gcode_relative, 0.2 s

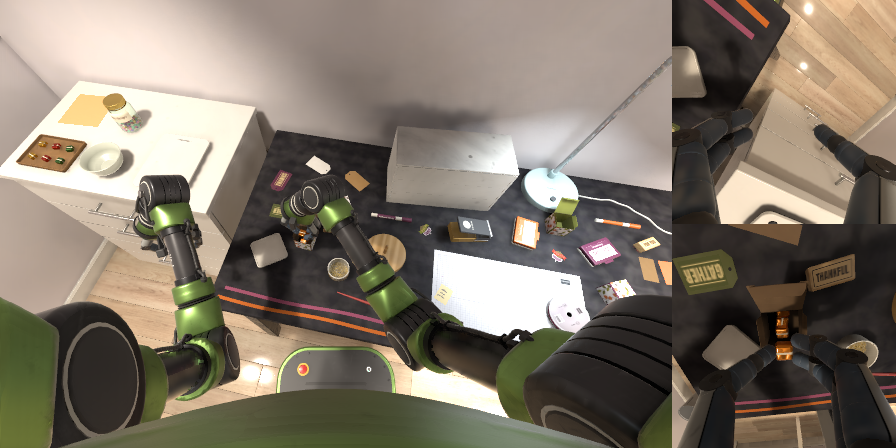R 487 98 93, 0 0 -100, -26 -97 0, 16, tips 0 -17 145, 12 16 146, -12 16 147. L 427 420 130, 1 0 -100, -31 95 -1, 65, tips 0 42 142, 12 -41 142, -12 -41 143. Base. Head 0 62. Camera 98 2 874, 47 0 -88, 0 -100 0

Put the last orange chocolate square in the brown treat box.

T1 G91 G1 X1.2 Y0.0 Z-10.6 A0.0 B-0.4 C-0.1 S0.5
T2 G91 G1 X0.0 Y0.3 Z-0.2 A0.0 B0.0 C0.0 S65.4
